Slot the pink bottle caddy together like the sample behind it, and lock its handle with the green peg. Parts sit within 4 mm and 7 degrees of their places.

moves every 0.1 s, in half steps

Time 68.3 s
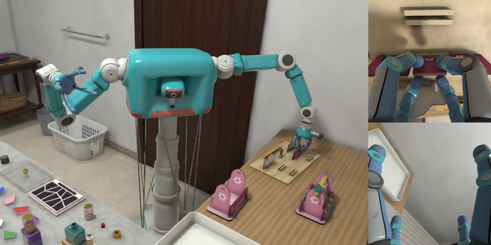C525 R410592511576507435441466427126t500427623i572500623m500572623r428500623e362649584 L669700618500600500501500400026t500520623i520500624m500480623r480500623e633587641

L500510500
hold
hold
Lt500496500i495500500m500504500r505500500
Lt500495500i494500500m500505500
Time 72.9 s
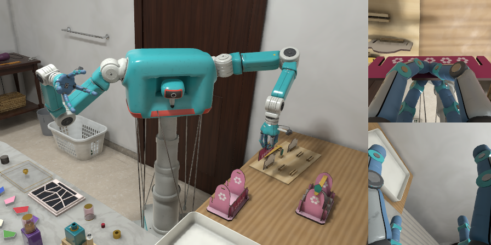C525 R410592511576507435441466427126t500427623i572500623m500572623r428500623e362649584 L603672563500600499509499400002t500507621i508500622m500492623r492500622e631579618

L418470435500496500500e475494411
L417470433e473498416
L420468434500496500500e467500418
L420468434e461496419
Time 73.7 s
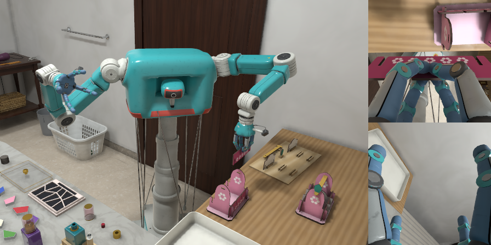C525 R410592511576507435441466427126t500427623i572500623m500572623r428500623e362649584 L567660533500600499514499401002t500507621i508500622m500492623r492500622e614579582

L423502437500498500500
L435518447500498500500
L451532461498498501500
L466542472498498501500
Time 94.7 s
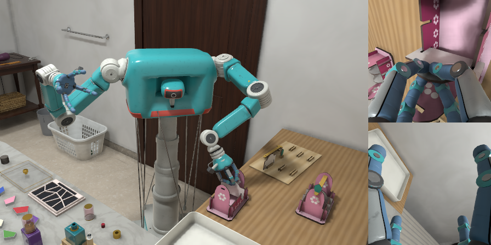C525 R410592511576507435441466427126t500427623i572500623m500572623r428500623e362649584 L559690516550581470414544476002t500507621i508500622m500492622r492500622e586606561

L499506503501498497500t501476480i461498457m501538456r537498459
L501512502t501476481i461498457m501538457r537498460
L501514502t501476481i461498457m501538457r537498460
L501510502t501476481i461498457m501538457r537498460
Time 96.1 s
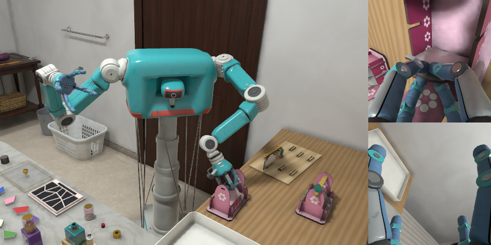C525 R410592511576507435441466427126t500427623i572500623m500572623r428500623e362649584 L559696516551581471414545476002t500507621i508500622m500492622r492500622e584611561

L501510502501500502500t501476481i461498457m502538456r537498460
Lt501476481i461498457m502538456r537498460
Lt501476481i461498457m502538456r537498460
Lt501476481i461498457m502538456r537498460
Lt501476481i461498457m502538456r537498460
Lt501476482i461498457m502538456r537498460
L500498500t501477482i461498457m502538456r537498460
L500496500t500487492i475498482m501524481r523498483
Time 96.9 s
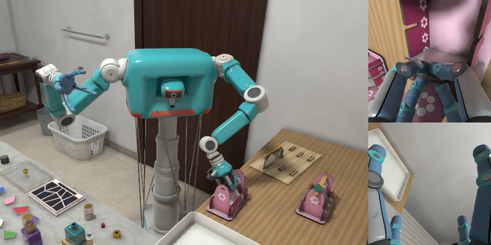C525 R410592511576507435441466427126t500427623i572500623m500572623r428500623e362649584 L559697516550582471414545476002t500507621i508500622m500492622r492500622e583611561

Lt500500499i499500500m500501500r501500500
Lt500501500i501500500m500499500r499500500
Lt500502500i503500500m500497500r498500500
Lt500503499i503500499m500497499r497500499
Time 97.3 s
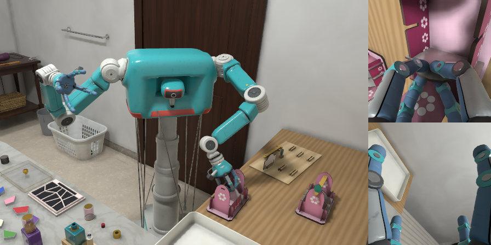C525 R410592511576507435441466427126t500427623i572500623m500572623r428500623e362649584 L559697516550582472414544476008t500510622i511500623m500489623r490500622e584611561

Lt500508500i509500500m500492500r492500500
Lt500510500i510500500m500490500r490500500
Lt500507501i508500501m500492501r492500501
Lt500503501i503500501m500497501r496500501
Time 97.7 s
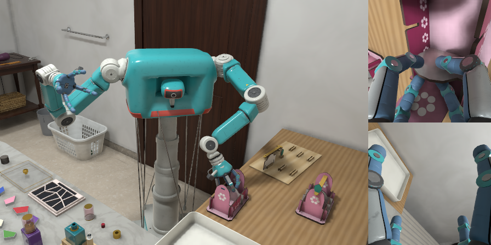C525 R410592511576507435441466427126t500427623i572500623m500572623r428500623e362649584 L559697516550582472414544476027t500520622i520500623m500480623r480500623e584611561

Lt500500501
hold
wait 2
L501484502
L501466502
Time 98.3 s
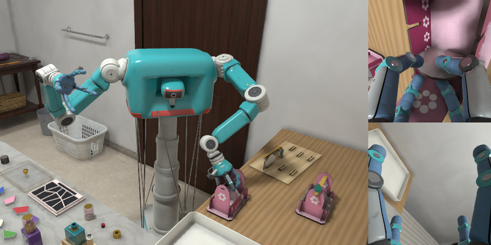C525 R410592511576507435441466427126t500427623i572500623m500572623r428500623e362649584 L559695516550582471414544476025t500519623i519500623m500481623r480500623e584611561

L500440500500494500500
L501420502500484500500
L505408509500474500500
L512410521497468499500
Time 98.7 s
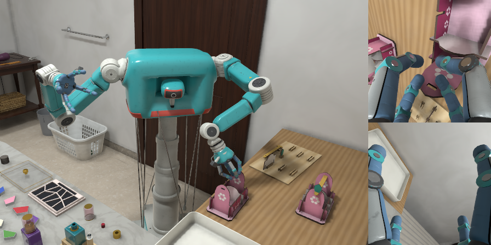C525 R410592511576507435441466427126t500427623i572500623m500572623r428500623e362649584 L560678517553582479418544464025t500519623i519500623m500481623r480500623e587601561

L526430535497466499500
L541456551499464498500e533472515
L551480562500462500500
L558496570500462500500
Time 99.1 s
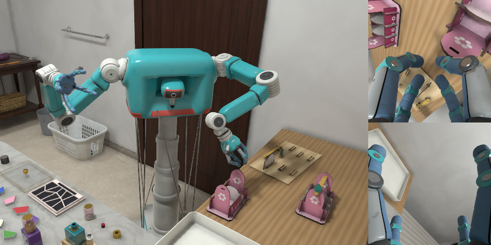C525 R410592511576507435441466427126t500427623i572500623m500572623r428500623e362649584 L569670529558581493431544442025t500519623i519500623m500481623r480500623e594595564

L560502574499462498500
L560502574499462498500
L559502572499462498500
L559502572497464499500
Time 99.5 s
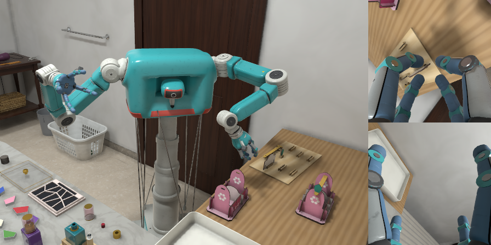C525 R410592511576507435441466427126t500427623i572500623m500572623r428500623e362649584 L583671545558581509451544425025t500519623i519500623m500481623r480500623e606595573

L560502574498464501500
L560502574500462500500
L559504572500462500500
L558506570499464498500
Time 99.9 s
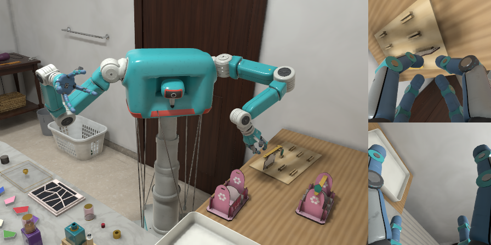C525 R410592511576507435441466427126t500427623i572500623m500572623r428500623e362649584 L596672561553581524474543414025t500519623i519500623m500481623r480500623e618595585

L558514568499464498500
L554524563498466501500
L546530553498470501500
L540534545499474498500
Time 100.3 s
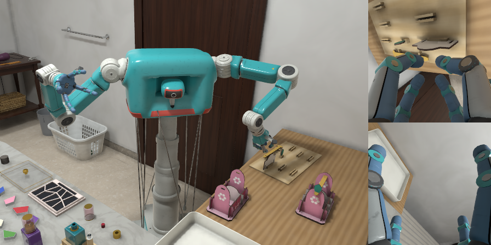C525 R410592511576507435441466427126t500427623i572500623m500572623r428500623e362649584 L607678574546581536496542410025t500519623i519500623m500481623r480500623e625595597

L536538538499478498500
L532542533500480500500e507514519
L524536525500484500500
L515524516500490500500
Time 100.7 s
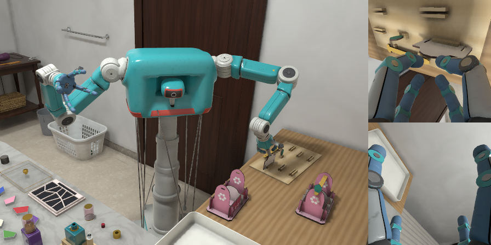C525 R410592511576507435441466427126t500427623i572500623m500572623r428500623e362649585 L613687581541581542508543410025t500519623i519500623m500481623r480500623e627598602

L505510509
L501500502
L500498500
hold
L500500500
L504510505498500501500
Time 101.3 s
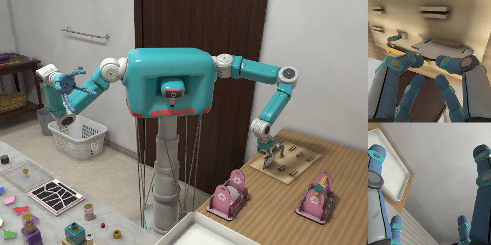C525 R410592511576507435441466427126t500427623i572500623m500572623r428500623e362649585 L613688581541581542509542410025t500519623i519500623m500481623r480500623e628599603

L510520509
L515528511
L516530513
L514526514499500498500
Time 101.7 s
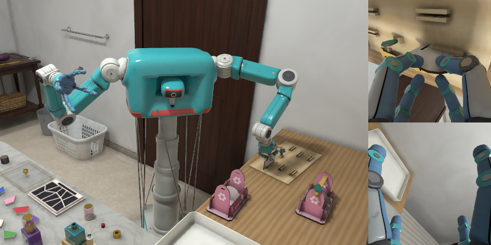C525 R410592511576507435441466427126t500427623i572500623m500572623r428500623e362649585 L617695584541581542509542410025t500519623i519500623m500481623r480500623e628602604

L511520513
L507510508
hold
L500498500
Lt500496500i495500500m500505500r504500500
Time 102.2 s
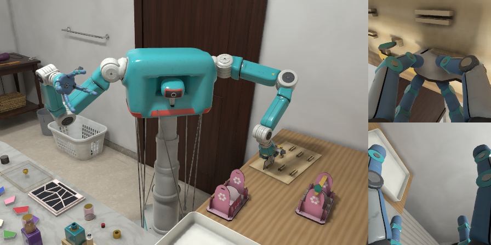C525 R410592511576507435441466427126t500427623i572500623m500572623r428500623e362649585 L618697585541581542509542410025t500519623i519500623m500481623r480500623e628603605

Lt500495500m500506500r505500500
Lt500495500i494500500m500506500r505500500
Lt500495500i494500500m500506500r505500500
Lt500495500i494500500m500506500r505500500
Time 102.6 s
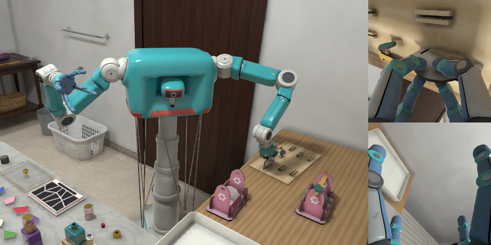C525 R410592511576507435441466427126t500427623i572500623m500572623r428500623e362649585 L618697585541581542509542410014t500514623i514500624m500487624r485500623e628603605

Lt500495500i494500500m500506500r505500500
Lt500495500i494500499m500507499r506500500
Lt500500499i499500499m500501499r506500500
Lt500493496i488500493m500512493r510500494
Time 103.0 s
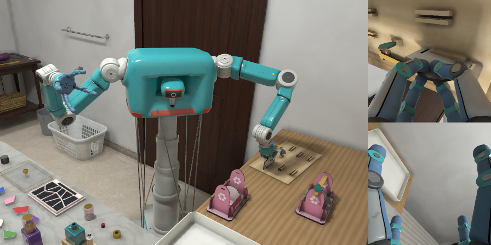C525 R410592511576507435441466427126t500427623i572500623m500572623r428500623e362649585 L618697585541581542509542410007t500510624i510500624m500490625r489500624e628603605

Lt500481487i471500479m500529478r526500480
Lt500471477i460500462m500540461r537500463
Lt500470474i459500456m500541456r538500459
Li460500457
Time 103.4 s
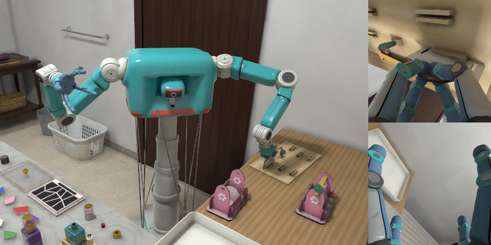C525 R410592511576507435441466427126t500427623i572500623m500572623r428500623e362649585 L618697585541581542509542410002t500507622i508500623m500492623r492500622e628603605

Lt500472475
L500498500498500501500
Lr538500459
hold
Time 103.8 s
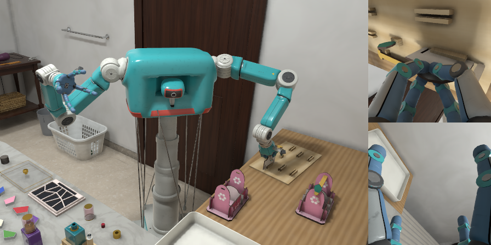C525 R410592511576507435441466427126t500427623i572500623m500572623r428500623e362649585 L618697585541581541509541409002t500507622i508500623m500492623r492500622e628603605

L500494500
L500484500
L497472497500504500500
L485460484500514500500
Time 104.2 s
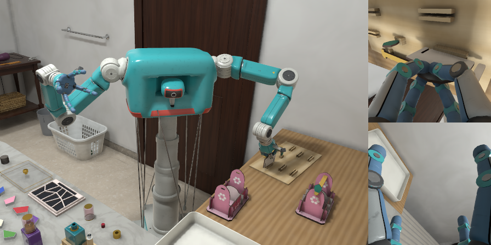C525 R410592511576507435441466427126t500427623i572500623m500572623r428500623e362649585 L617693584542581541507542409002t500507621i508500623m500492623r492500622e628601606

L471452468499524498500
L455452449499530498500
L441456435500532500500
L436456428502532499500e469490435
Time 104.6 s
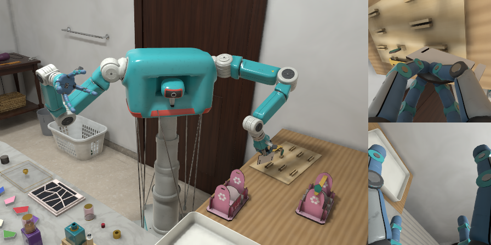C525 R410592511576507435441466427126t500427623i572500623m500572623r428500623e362649585 L607683572550581530487541410001t500507621i508500623m500492623r492500622e626599598

L436456428502530499500e464486432
L437456430500530500500
L437456430500530500500
L437456430500532500500
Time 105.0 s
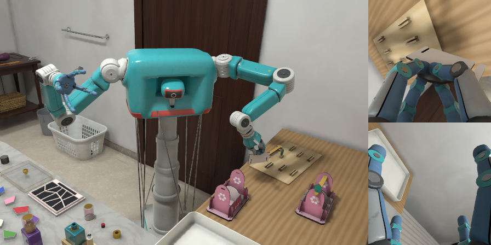C525 R410592511576507435441466427126t500427623i572500623m500572623r428500623e362649584 L593674556556581518466542416001t500507621i508500623m500492623r492500622e617596584

L437456430500532500500
L437456430500530500500
L439456429500530500500
L439456429500530500500t500473476r538500458
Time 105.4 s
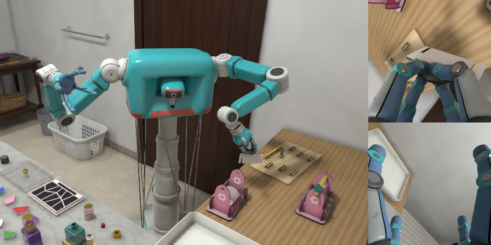C525 R410592511576507435441466427126t500427623i572500623m500572623r428500623e362649584 L580665539558581504447542426001t500507621i508500623m500492623r492500622e607592573

L437456430500532500500
L436458428498532501500
L436464428498532501500
L440476431499534498500
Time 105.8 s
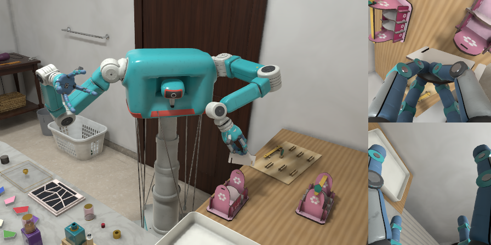C525 R410592511576507435441466427126t500427623i572500623m500572623r428500623e362649584 L566657523558581490431541441001t500507621i508500623m500492623r492500622e595588565

L442490432499536498500
L450508442500532500500
L460524455498528501500
L471538468498524501500
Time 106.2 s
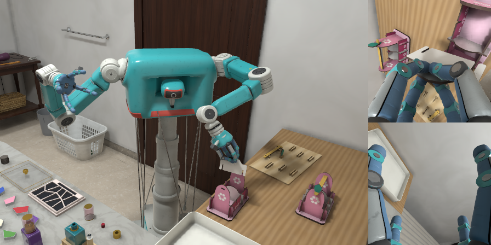C525 R410592511576507435441466427126t500427623i572500623m500572623r428500623e362649584 L555660510554581476419542458001t500507621i508500623m500492623r492500622e585590559

L480546475500522500500
L487550483500518500500
L489554489500516500500
L493556494500514500500
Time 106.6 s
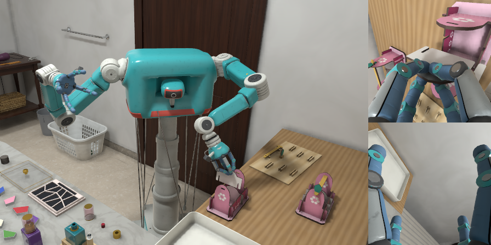C525 R410592511576507435441466427126t500427623i572500623m500572623r428500623e362649584 L552672507550581470414542470001t500507621i508500623m500492623r492500622e581596558

L497554497498512501500
L498544501498508501500t501473477i460499457m501540456r538499458
L501530502500506500500
L501512502
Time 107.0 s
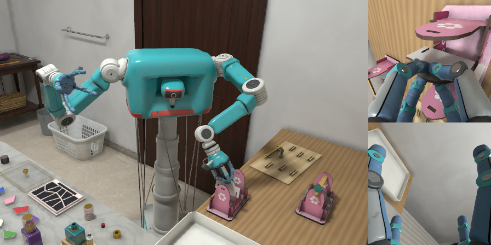C525 R410592511576507435441466427126t500427623i572500623m500572623r428500623e362649584 L552681506549581466413542475001t500507621i508500623m500492623r492500622e580602558

hold
hold
L500498500
hold
hold
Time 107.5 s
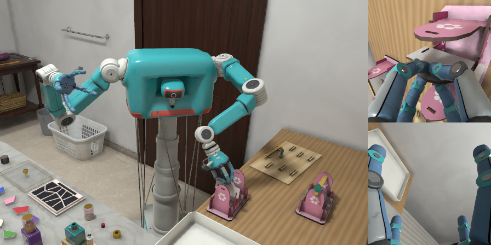C525 R410592511576507435441466427126t500427623i572500623m500572623r428500623e362649584 L552682506548581466413542475001t500507621i508500623m500492623r492500622e580603558

L498508501500498496500t501473478i460499457m501541456r538499458
L499518498501496491500t501473478i460499457m501541456r538499458
L499524498t501473478i460499457m501541456r538499458
L500526500i460499457m501540456r538499458
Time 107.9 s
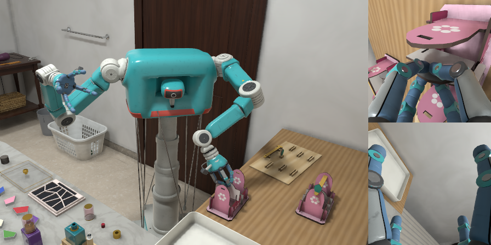C525 R410592511576507435441466427126t500427623i572500623m500572623r428500623e362649584 L552685506552579468415545473001t500507622i508500623m500492623r492500622e576606558

L500524500500500500500i460499457m501540456r538499458
L498522501i460499457m501540456r538499458
L499514503t501473478i460499457m501541456r538499458
L501504502t501473478i460499457m501541456r538499458
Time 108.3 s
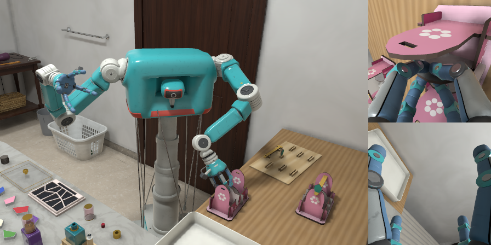C525 R410592511576507435441466427126t500427623i572500623m500572623r428500623e362649584 L552690506552579468415546473002t500507622i508500623m500492623r492500622e575609558

L501498502500500500500t501473478i460499457m501541456r538499458
Lt501473478i460499457m501541456r538499458
L501498502t501473478i460499457m501541456r538499458
L501504502t501473478i460499457m502541456r538499458
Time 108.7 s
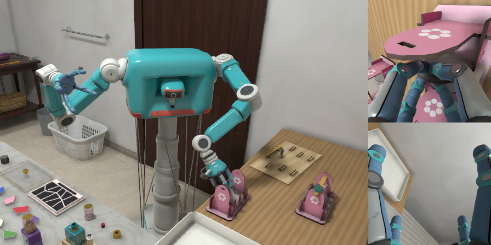C525 R410592511576507435441466427126t500427623i572500623m500572623r428500623e362649584 L552690506552579468415546473001t500507622i508500623m500492623r492500622e575609558

L501510502502500499500t501473478i460499457m502541456r538499458
L501512502t501473478i460499457m502541456r538499458
L501512502t501473478i460499457m502541456r538499458
Lt501473478i460499457m502541456r538499458
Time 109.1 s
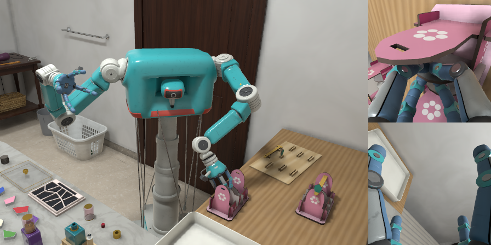C525 R410592511576507435441466427126t500427623i572500623m500572623r428500623e362649584 L552692506553579468415546474002t500507622i508500623m500492623r492500622e574610558

Lt501473478i460499457m502541456r538499458
Lt501473478i460499457m502541456r538499458
L501502502500500500500t501474478i460499457m502541456r538499458
Lt501474478i460499457m502541456r538499458
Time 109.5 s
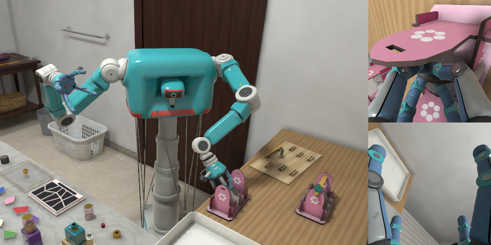C525 R410592511576507435441466427126t500427623i572500623m500572623r428500623e362649584 L552693506553578468415547474002t500507622i508500623m500492623r492500622e574611558

Lt501474478i460499457m502541456r538499458
L500500500t501474478i460499457m502541456r538499458
L500506500t501474478i460499456m502541455r538499457
L500512500501500502500t501474478i460499456m502541455r538499457
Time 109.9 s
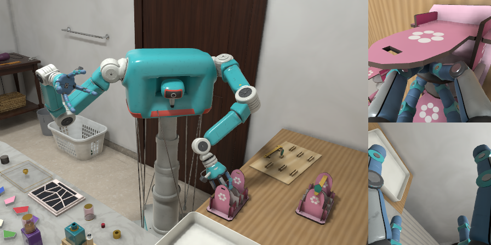C525 R410592511576507435441466427126t500427623i572500623m500572623r428500623e362649584 L552694506553578468415546474002t500507622i508500623m500492623r492500622e574611558

L501516502t501474478i460499456m502541455r538499457
L500518500t501474478i460499456m502541455r538499457
L500516500501500502500t501474478i460499456m502541455r538499457
L501512502t501474478i460499456m502541455r538499458
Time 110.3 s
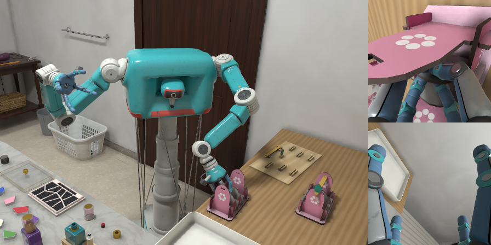C525 R410592511576507435441466427126t500427623i572500623m500572623r428500623e362649584 L552697506552579468415546474002t500507622i508500623m500492623r492500622e573614558

L501508502t501474478i460499456m502541455r538499458
Lt501474478i460499456m502541455r538499458
L500502500503500501500t501474478i460499456m502541455r538499458
Lt501474478i460499456m502541455r538499458
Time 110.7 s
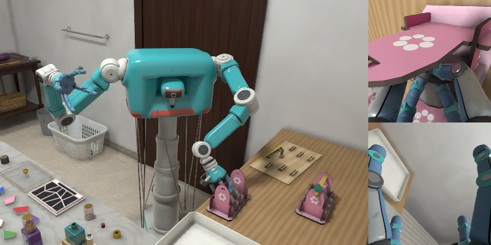C525 R410592511576507435441466427126t500427623i572500623m500572623r428500623e362649584 L552697506552579469415546474002t500507622i508500623m500492623r492500622e573614559

Lt501474478i460499456m502541455r538499458
Lt501474478i460499456m502541455r538499458
L501500502t501474479i460499457m502541455r538499458
L501498502t501479485i466499470m502535469r532499471
L501496502t500492496i486499492m501514492r513499492
Lt500501500i501500500m500499500r499500500
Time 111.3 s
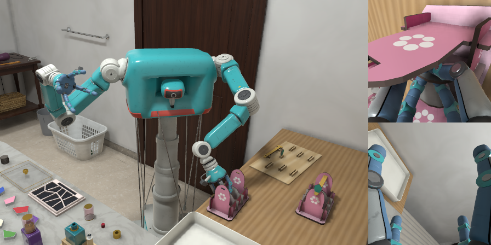C525 R410592511576507435441466427126t500427623i572500623m500572623r428500623e362649584 L552697506552579469415546474002t500508622i508500623m500492623r492500622e573614559

Lt500502500i502500500m500498500r498500500
Lt500503499i503500499m500497499r497500499
L500498500t500503499i504500499m500497499r497500499
Lt500510500i510500500m500490499r491500500
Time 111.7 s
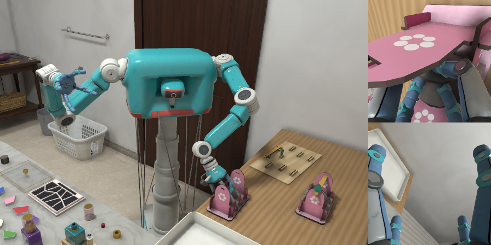C525 R410592511576507435441466427126t500427623i572500623m500572623r428500623e362649584 L552697506552580469415546474011t500512622i512500622m500488623r488500622e573614559

Lt500511501i511500501m500489500r490500501
Lt500506501i507500501m500493500r493500501
Li502500501r497500501
Lm500500501
Li499500500
Lr501500500
Lm500501500
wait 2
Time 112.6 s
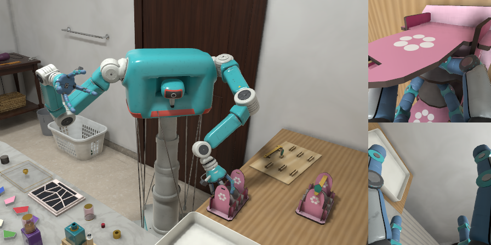C525 R410592511576507435441466427126t500427623i572500623m500572623r428500623e362649584 L552697506552580469415546474026t500520623i520500623m500480623r480500623e573614559

R503496501501498497500
R506492500505496490500
R514488497509492479500
R520482497516486468500e508504488
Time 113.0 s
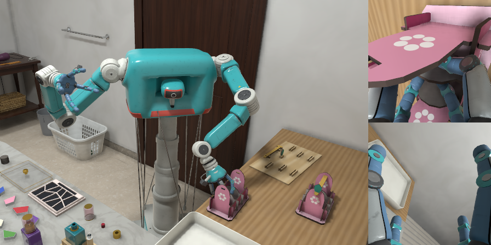C525 R412591510580502439441476423126t500427623i572500623m500572623r428500623e363650583 L552697506552580469415546474026t500520623i520500623m500480623r481500623e573614559

R526476495522480457500e510504486
R529470491529476446500e515506477
R532464488537470439500e519510471
R530458482545464432500e521508466
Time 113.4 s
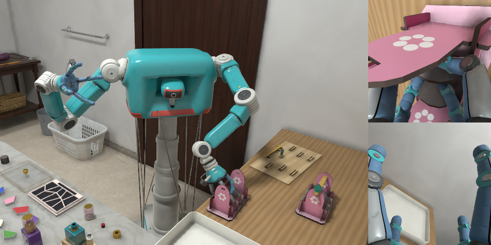C525 R419583508587480454458520411126t500427623i572500623m500572623r428500623e366651578 L552697506552580469415546474026t500520623i520500623m500480623r481500623e573614559

R528454477553458425500e526508462
R524454467562452421500e530508461
R520456456572446418500e533506458
R517462444579438415500e536506454
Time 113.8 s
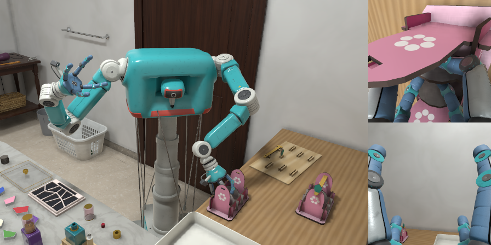C525 R424573500578447468520570432126t500427623i572500623m500572623r428500623e372652569 L552697506552580469415546474026t500520623i520500623m500480623r481500623e573614559

R518470429585432414500e539504451
R523482414590428417500e541500450
R533498400597424417500e544498451
R546518389601420417500e546494451
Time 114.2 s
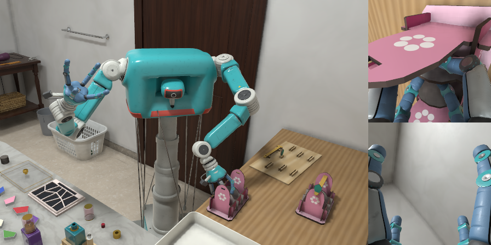C525 R429571479556428460582556514126t500427623i572500623m500572623r428500623e381652558 L552697506552580469415546474026t500520623i520500623m500480623r481500623e573614559

R563538384605420420500
R583558385606422424500
R600576392609424427500
R616592405611430431500
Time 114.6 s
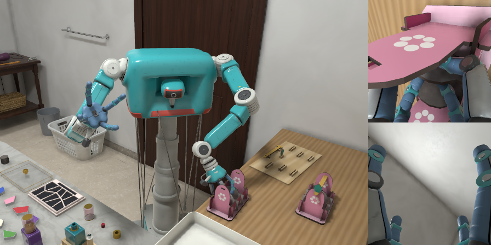C525 R448586453548442435561469573126t500427623i572500623m500572623r428500623e392649547 L552697506552580469415546474026t500520623i520500623m500480623r481500623e573614559

R626604425611438437500
R631612444611446443500
R632618465609454450500
R625618487604462459500e539476468
